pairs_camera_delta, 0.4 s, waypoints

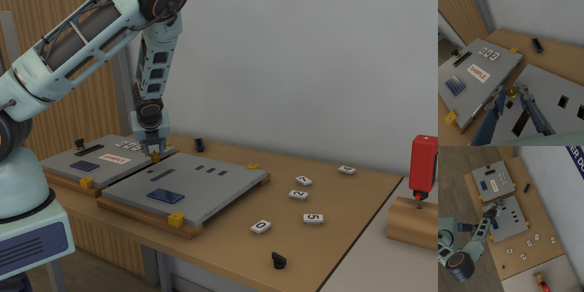R -190 8 1262, -8 43 90, 98 -14 16, 29. Base. Camera 533, -7 -94 -34

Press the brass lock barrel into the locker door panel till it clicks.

position x=-9 y=+10 z=+1 rotation rx=-0.5 ry=-2.2 rz=-0.5 grip=-9
